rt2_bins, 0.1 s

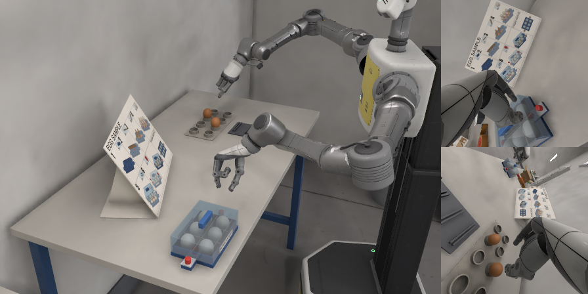R 678 -312 153, 43 -10 -90, 29 96 3, 30, tips 13 19 134, 16 83 135, 7 47 80, -11 43 71. L 604 395 130, 12 37 -92, -95 32 0, 14, tips 15 -30 134, 16 -72 135, 7 -47 79, -11 -43 71. Base. Camera 507 1606 936, 8 -87 -48, -100 -10 1

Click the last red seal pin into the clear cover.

0 128 128 128 128 128 128 181 128 128 128 128 128 128 128 128 128 128 128 128 116 126 140 128 128 128 222 128 128 128 128 128 128 128 128 128 128 128 128 128 128 128
